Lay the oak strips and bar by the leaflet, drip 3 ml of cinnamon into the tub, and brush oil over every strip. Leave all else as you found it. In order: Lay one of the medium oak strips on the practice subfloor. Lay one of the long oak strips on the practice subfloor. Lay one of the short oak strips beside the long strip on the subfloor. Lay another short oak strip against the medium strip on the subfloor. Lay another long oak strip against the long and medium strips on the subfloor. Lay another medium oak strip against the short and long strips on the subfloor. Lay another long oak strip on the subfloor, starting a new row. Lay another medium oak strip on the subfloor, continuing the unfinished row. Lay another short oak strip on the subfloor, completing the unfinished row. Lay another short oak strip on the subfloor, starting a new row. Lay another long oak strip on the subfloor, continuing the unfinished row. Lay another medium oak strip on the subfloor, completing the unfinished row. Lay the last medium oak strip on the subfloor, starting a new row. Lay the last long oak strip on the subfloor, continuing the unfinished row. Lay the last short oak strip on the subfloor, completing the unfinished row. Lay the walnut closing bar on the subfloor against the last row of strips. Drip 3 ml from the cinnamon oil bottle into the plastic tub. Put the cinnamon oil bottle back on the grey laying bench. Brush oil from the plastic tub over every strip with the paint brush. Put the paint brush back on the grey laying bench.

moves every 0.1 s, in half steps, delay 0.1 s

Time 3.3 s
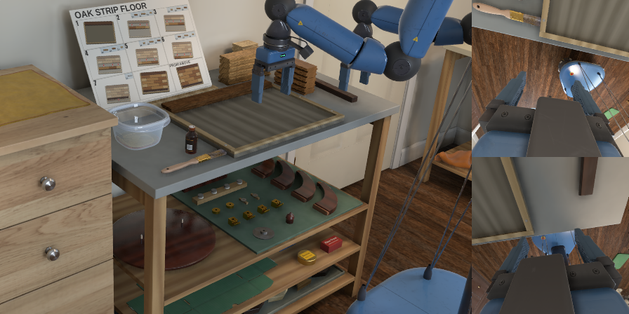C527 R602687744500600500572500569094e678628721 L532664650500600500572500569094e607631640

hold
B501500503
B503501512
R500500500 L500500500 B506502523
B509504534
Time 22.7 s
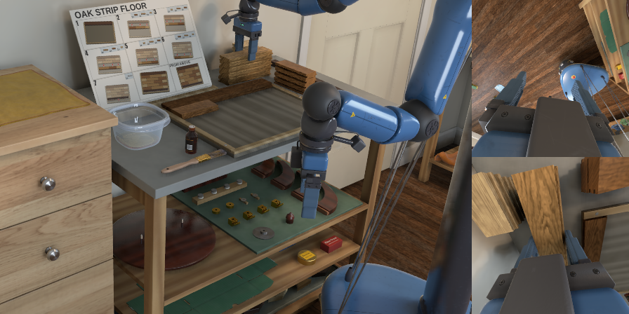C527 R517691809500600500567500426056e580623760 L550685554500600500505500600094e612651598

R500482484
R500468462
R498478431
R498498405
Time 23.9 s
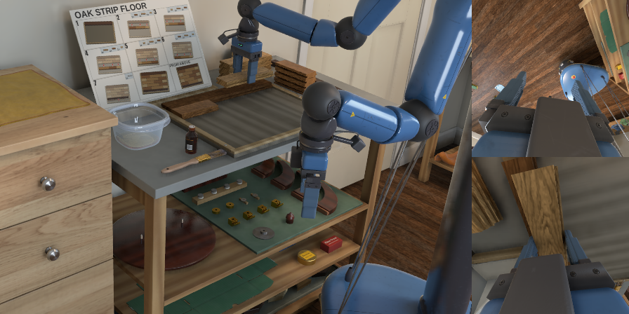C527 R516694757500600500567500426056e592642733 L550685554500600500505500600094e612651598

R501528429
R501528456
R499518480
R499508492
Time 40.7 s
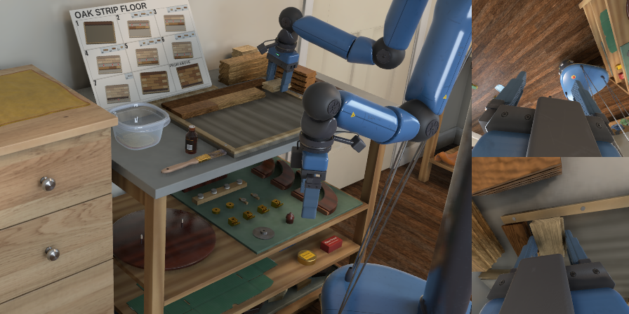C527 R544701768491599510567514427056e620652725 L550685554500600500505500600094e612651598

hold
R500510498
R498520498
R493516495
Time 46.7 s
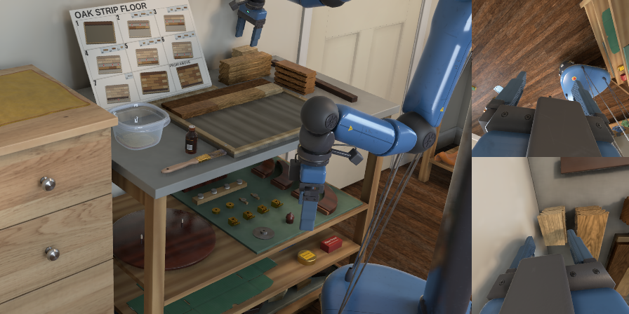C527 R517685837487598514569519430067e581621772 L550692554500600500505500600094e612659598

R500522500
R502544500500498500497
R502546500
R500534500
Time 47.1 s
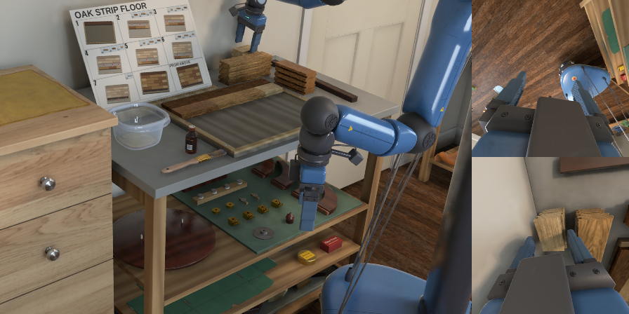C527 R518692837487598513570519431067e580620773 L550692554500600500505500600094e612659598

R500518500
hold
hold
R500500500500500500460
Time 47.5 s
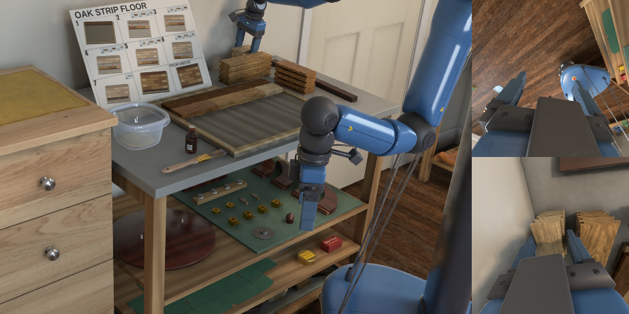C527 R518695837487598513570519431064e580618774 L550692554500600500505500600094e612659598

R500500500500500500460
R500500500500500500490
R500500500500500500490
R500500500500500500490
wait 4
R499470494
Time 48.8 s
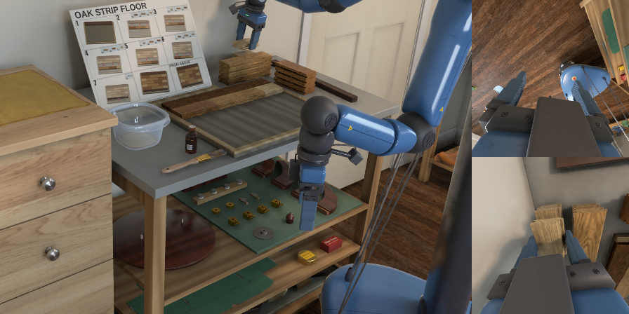C527 R517688831486598514569519431056e583627768 L550692554500600500505500600094e612659598

R495502388
R495506390
R495506390
R495506390
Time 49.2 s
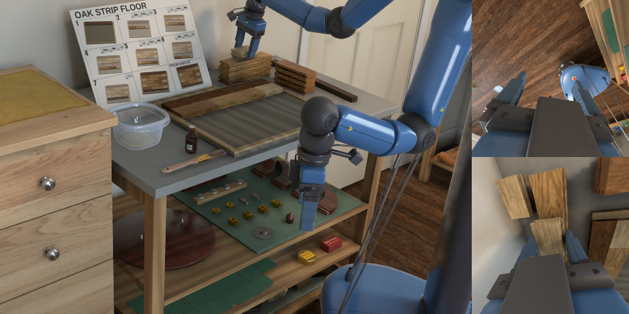C527 R516688807486598514569520430056e588641752 L550692554500600500505500600094e612659598

R493506390498502500500
R488506391
R484506390
R482506392
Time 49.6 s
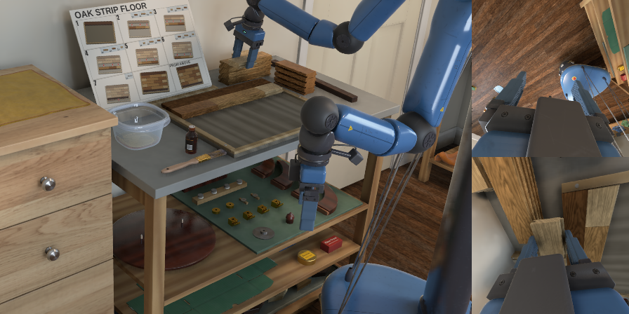C527 R514689783486598514568519429056e592648739 L550692554500600500505500600094e612659598

R478508393500502500500
R476510395
R471508396
R469508398
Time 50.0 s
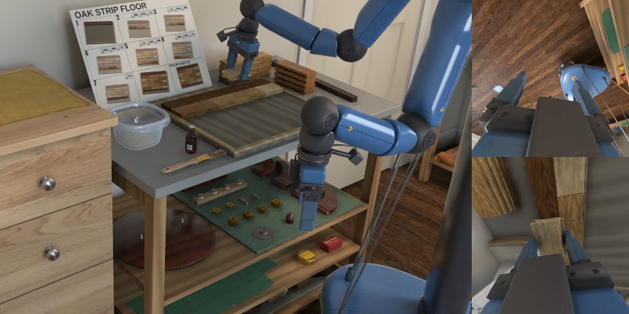C527 R510691759487598514567520429056e593651729 L550692554500600500505500600094e612659598

R465510398
R463512399500502500500
R461512401
R459510401
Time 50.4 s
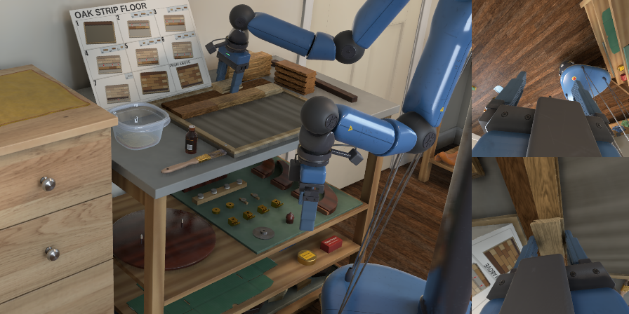C527 R502693736487598515567520428056e588649721 L550692554500600500505500600094e612659598

R459510401
R459510401
R460512405498502500500
R470518429
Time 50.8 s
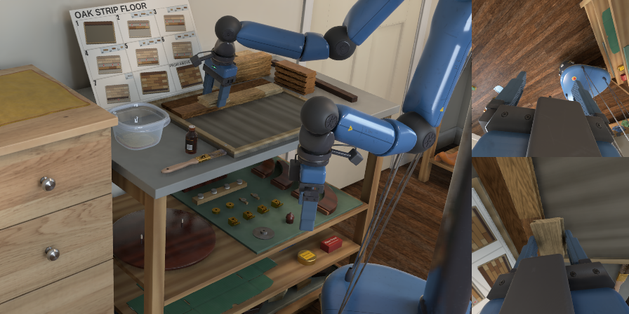C527 R493696714487598515567519428056e580643713 L550692554500600500505500600094e612659598

R482522457
R491516480
R495504493
R500500498
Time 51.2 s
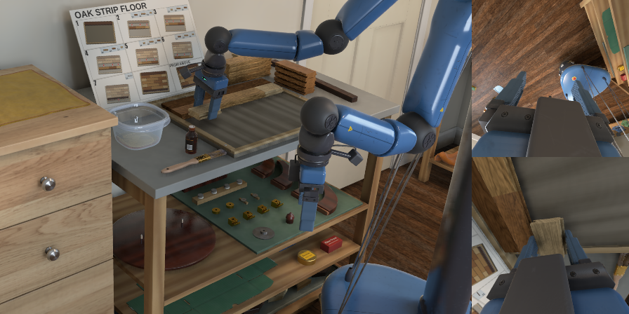C527 R488700702488598514566519427056e574638708 L550692554500600500505500600094e612659598

hold
hold
R500500500
hold
hold
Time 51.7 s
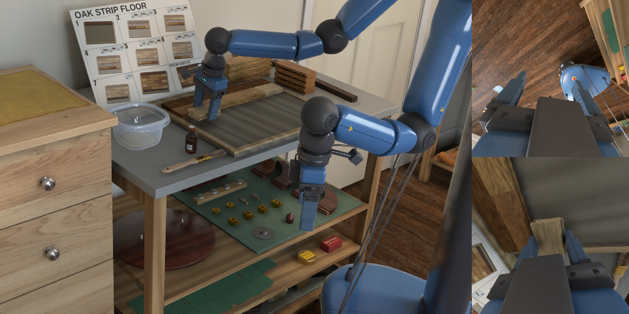C527 R488700702488598514566519427056e574638707 L550692554500600500505500600094e612659598

R502510500
R502520500
R500524498
R496520497
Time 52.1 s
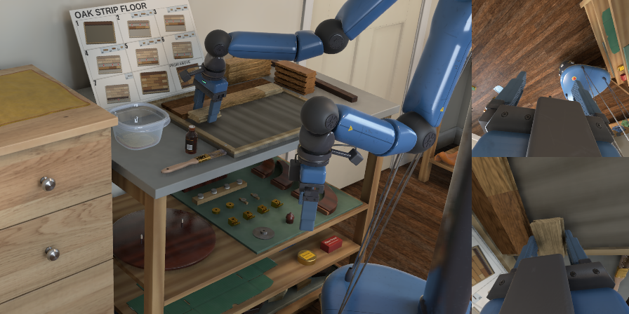C527 R488703702488598514566519427056e574638707 L550692554500600500505500600094e612659598

R495514495
R495506493500500500510
R495500495500500502505
hold
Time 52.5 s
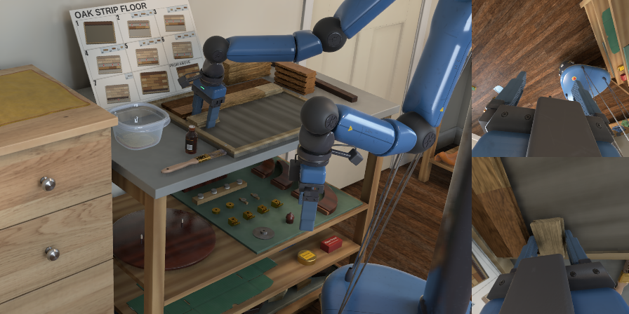C527 R487706701488598514566519427056e572636707 L550692554500600500505500600094e612659598

R500500500500500500500
hold
hold
R500500500502500502500
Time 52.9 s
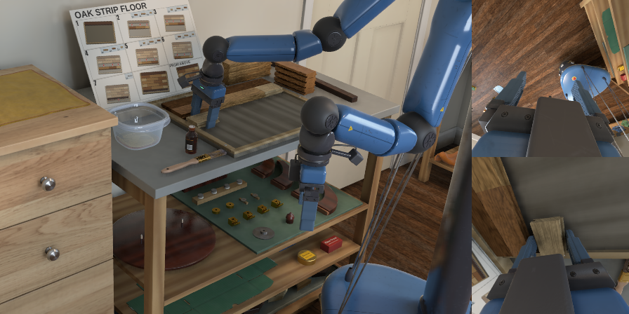C527 R487706701487598514566519427061e572636707 L550692554500600500505500600094e612659598

R500494502507500507500
R499488506512500512500
R495492509
R490498513504500503500
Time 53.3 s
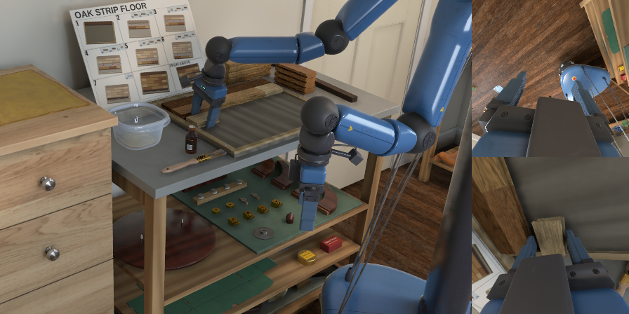C527 R487705701483597519565526429061e575639706 L550692554500600500505500600094e612659598

R485498516
R488500514
R488500512
R490498513
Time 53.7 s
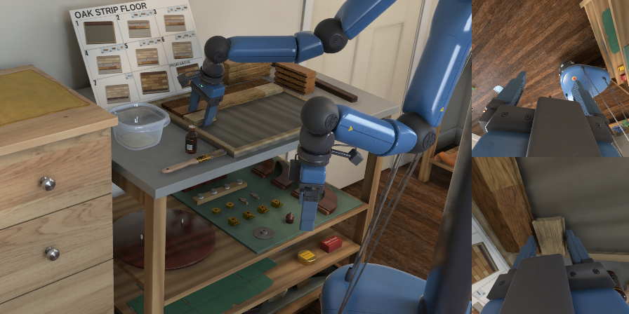C527 R484705704482596520565527429061e573637707 L550692554500600500505500600094e612659598

R495498507
R497498506
hold
hold
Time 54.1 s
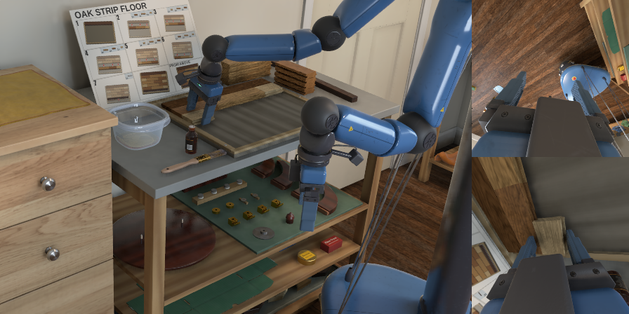C527 R483705705482596520565527429063e572636707 L550692554500600500505500600094e612659598

R502498498
R507498493
R509492491
R509482495500500500512
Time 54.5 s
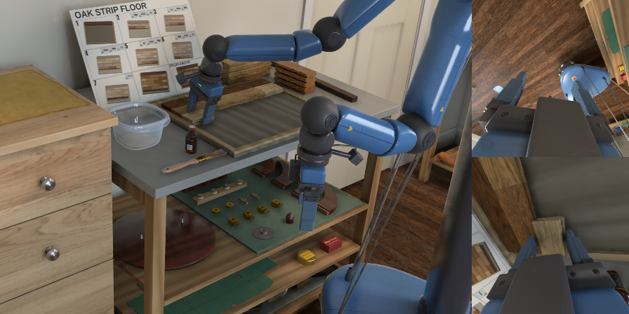C527 R484705705482596520565527429061e573637707 L550692554500600500505500600094e612659598

R505462505
R509450520
R518460553496500497500
R526476583495500495500
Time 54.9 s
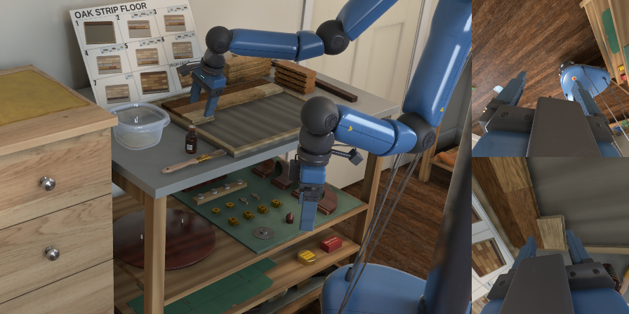C527 R486697706481596520565527429065e575639708 L550692554500600500505500600094e612659598

R530484596495500493500
R530486598495500493500
R530486598495502495500
R532486596495502495500
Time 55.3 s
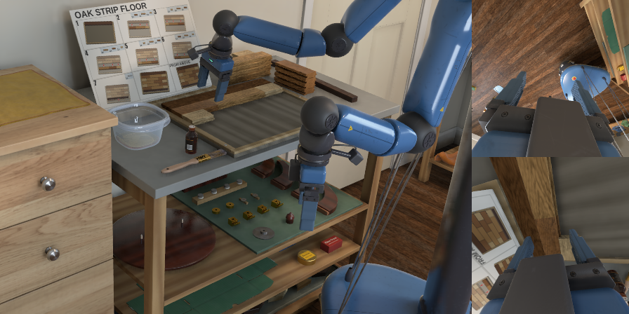C527 R492693726485598516566522428073e580643717 L550692554500600500505500600094e612659598

R532486596495500495500
R530486596495500495500
R530488598497500493500
R532490598495500493500
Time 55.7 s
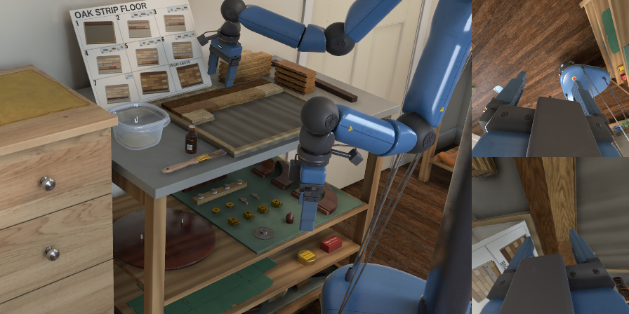C527 R498690747489599512566516427073e583645727 L550692554500600500505500600094e612659598

R532490596495500495500
R530492596495500495500
R530492596495500495500
R532492598497502495500
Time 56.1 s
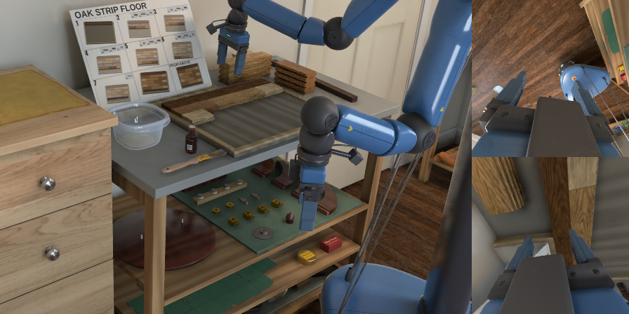C527 R505688769493599507567510426073e583643737 L550692554500600500505500600094e612659598

R532494598497502495500
R530494596495500495500
R530494596495500495500
R531494592495500495500
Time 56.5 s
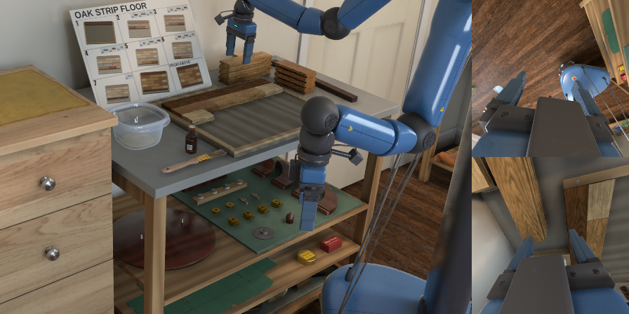C527 R512686791497600503567505426073e582638749 L550692554500600500505500600094e612659598

R523498574497500495500
R516502551498500498500
R510502526
R502500510
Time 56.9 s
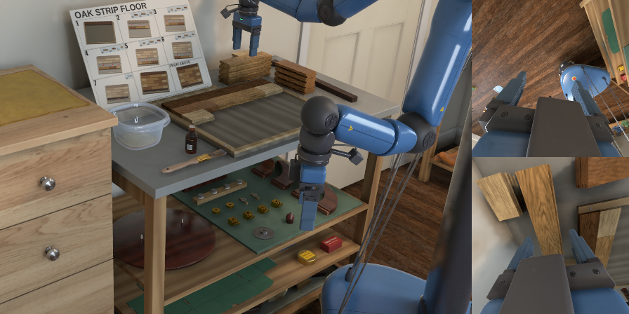C527 R517686807500600500567500426073e580632759 L550692554500600500505500600094e612659598

R499498504
hold
hold
hold
R500524500
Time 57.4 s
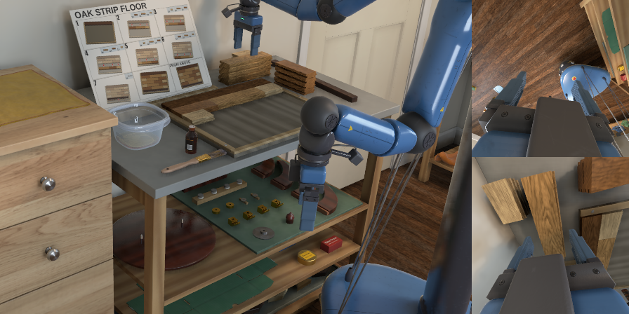C527 R517686809500600500567500426073e580631760 L550692554500600500505500600094e612659598

R500546502500498500491
R500546502
R500534500
R500520500
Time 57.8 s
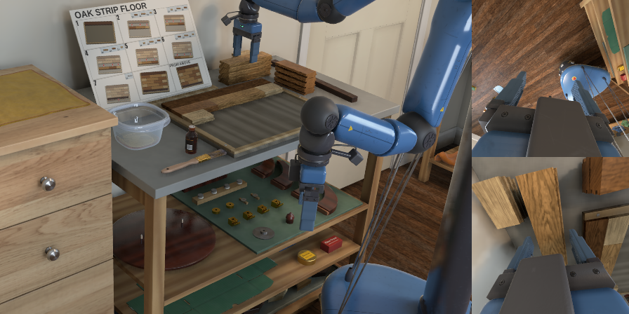C527 R517694809500600500567500426073e580631760 L550692554500600500505500600094e612659598

hold
hold
R502498498500500500460
R502498498500500500460
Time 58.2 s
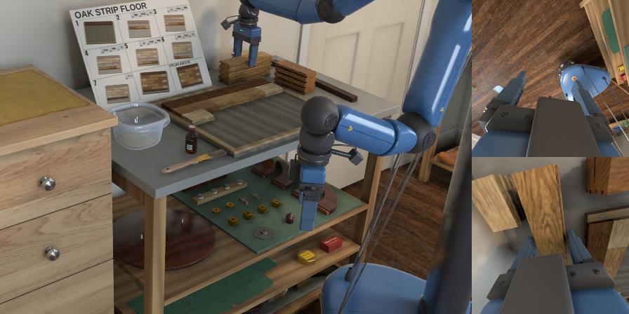C527 R517696809500600500567500426064e580630760 L550692554500600500505500600094e612659598

R500500500500500500490
R500500502500500500490
R500500500500500500490
hold
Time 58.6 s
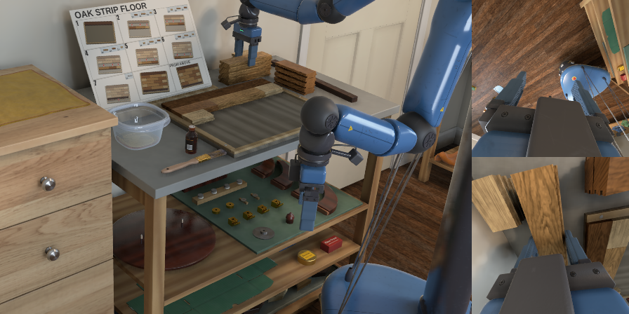C527 R517696809500600500567500426056e580631760 L550692554500600500505500600094e612659598

hold
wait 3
R498480486
R497464467
R498474437
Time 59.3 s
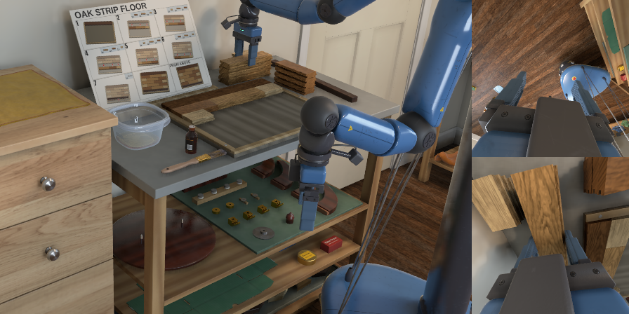C527 R517695808500600500567500426056e581632759 L550692554500600500505500600094e612659598

R497494411
R495502398
R495504398
R495506400
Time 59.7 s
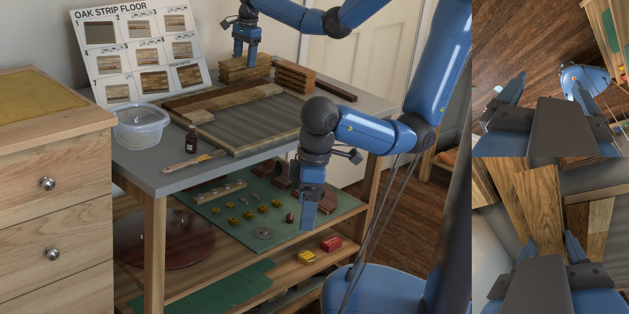C527 R516692790500600501567501426056e584640748 L550692554500600500505500600094e612659598

R495506400
R495506400
R495508400
R495508400
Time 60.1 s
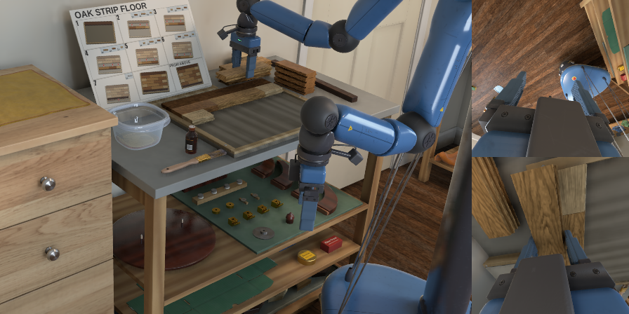C527 R515693768500600500567501426056e588647737 L550692554500600500505500600094e612659598

R495508400
R497510400
R497512400
R495512400
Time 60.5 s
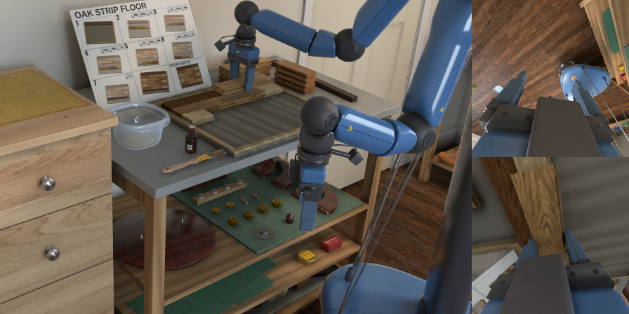C527 R514696746500600500567501426056e591650728 L550692554500600500505500600094e612659598

R496512406
R498516431
R498520459
R499516482
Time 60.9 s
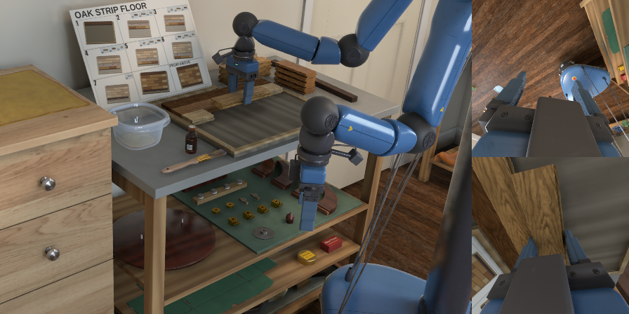C527 R514699726500600501567500426056e593651721 L550692554500600500505500600094e612659598

R499506494
R500500498
R500500498
hold
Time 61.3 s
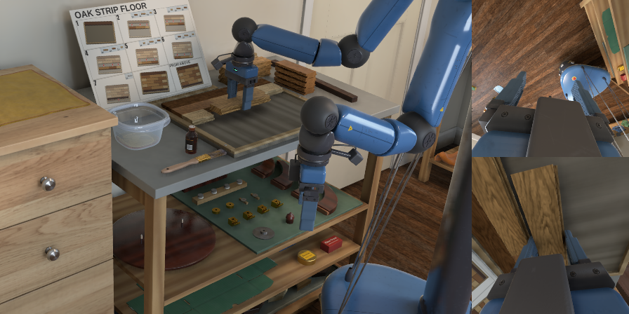C527 R513701723500600500567500426056e593651720 L550692554500600500505500600094e612659598

R500498500
hold
hold
R502510500
R502520500
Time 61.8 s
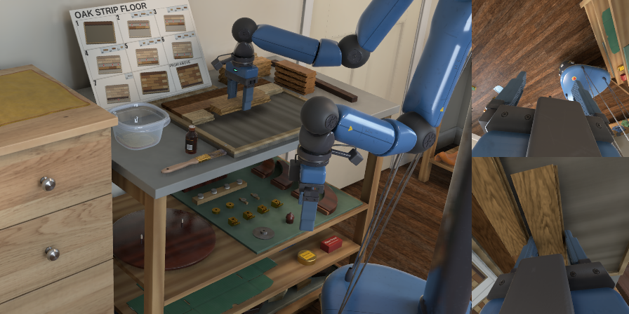C527 R513702723500600500567500426056e593651720 L550692554500600500505500600094e612659598

R500522500
R496520497
R495514495
R495506495500500500510
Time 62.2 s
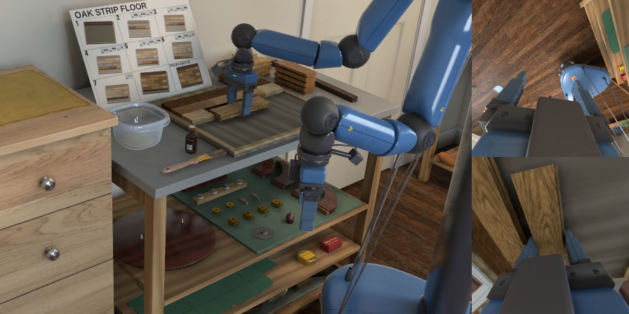C527 R513706723500600500567500426056e593652720 L550692554500600500505500600094e612659598

R496500497500500500505
hold
hold
hold
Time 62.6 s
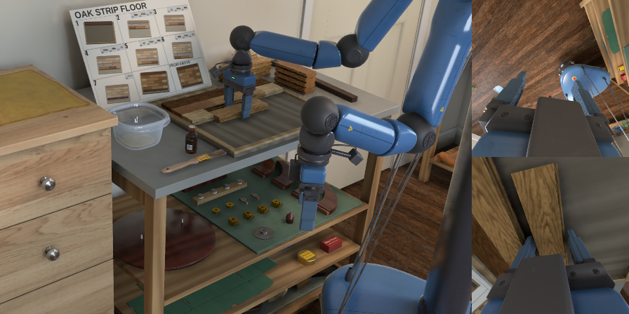C527 R512707722500600500567500426064e592651719 L550692554500600500505500600094e612659598

hold
R502500500502500500500
R500494502513500510500
R497488506523500522500
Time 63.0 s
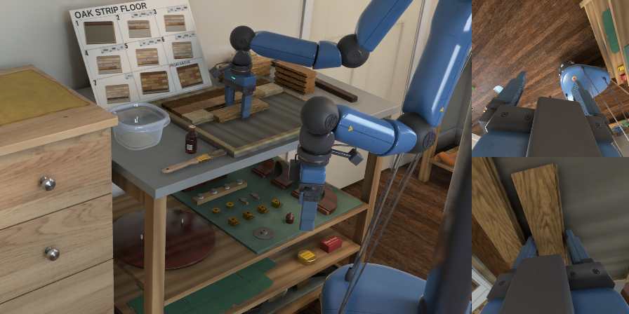C527 R512707723499600502567502426061e592651719 L550692554500600500505500600094e612659598

R493486509527500524500
R490488515525500522500
R485494518514500514500
R483500518
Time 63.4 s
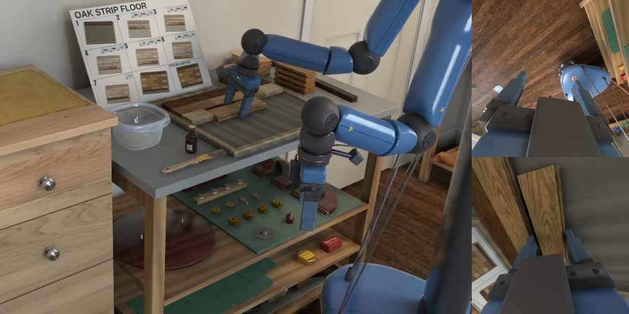C527 R511705725482596520565527429061e600655717 L550692554500600500505500600094e612659598

R483500518
R488500514
hold
R497498506
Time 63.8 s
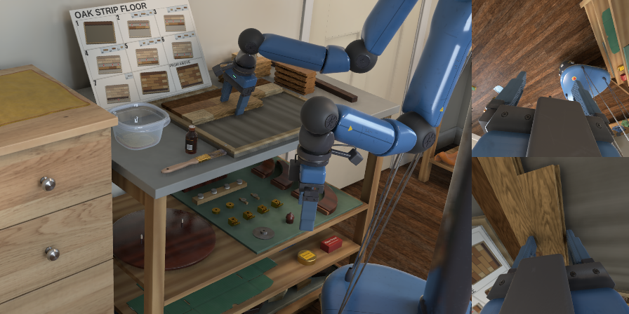C527 R508705728482596520565527429062e598654717 L550692554500600500505500600094e612659598

hold
R497498504502500500500
hold
hold
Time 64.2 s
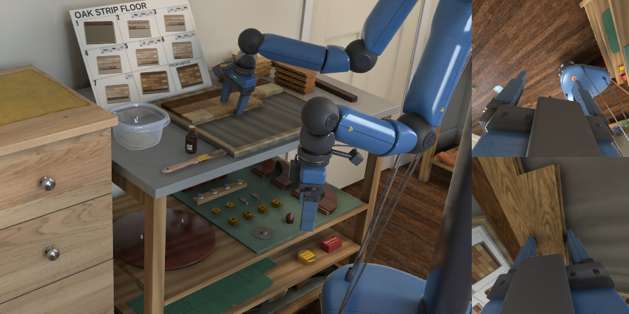C527 R508705728482596520565527429062e598654717 L550692554500600500505500600094e612659598

R502498498
R507496493
R507490493
R507482495500500500513
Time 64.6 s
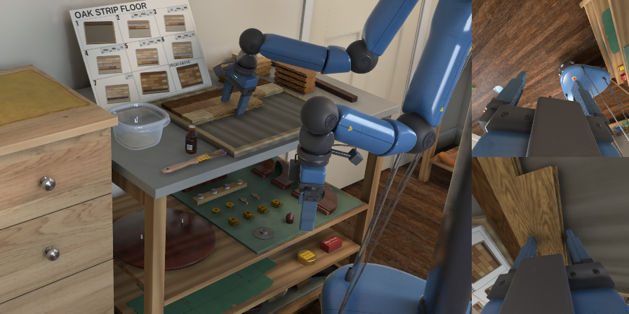C527 R509704727482596520565527429061e599654717 L550692554500600500505500600094e612659598

R510464503500496500500
R514450514500488498500
R532456541499472494500
R548472568500458490500
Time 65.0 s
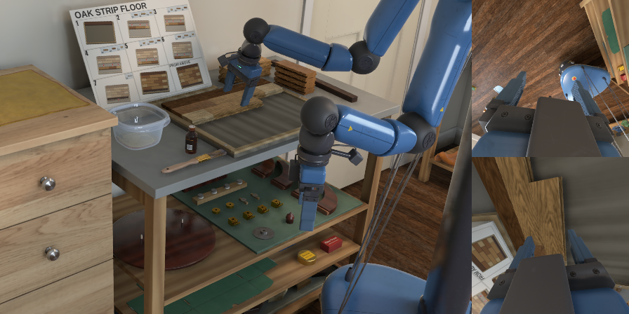C527 R511696729481596519570527434074e600655718 L550692554500600500505500600094e612659598

R558480582500448490500
R562482584500444490500
R564482583500444488500
R562484582500444488500
